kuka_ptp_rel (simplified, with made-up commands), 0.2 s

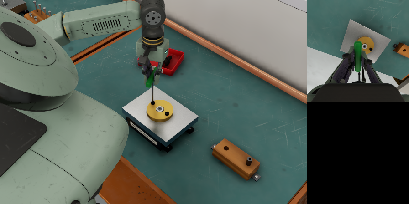R joints -65 112 66 115 59 101 113, 604 6 201, -1 1 -100, 15 -99 -1, 14. Torso joints 576. Base. Camera -151 -450 1006, 60 36 -72, 51 -86 -1

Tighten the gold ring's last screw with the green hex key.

PTP_REL {A1 -0.96, A2 1.31, A3 0.54, A4 0.01, A5 -1.02, A6 -1.53, A7 -22.22}
GRIP(0.0)
SET_torso({t1 -1.4})
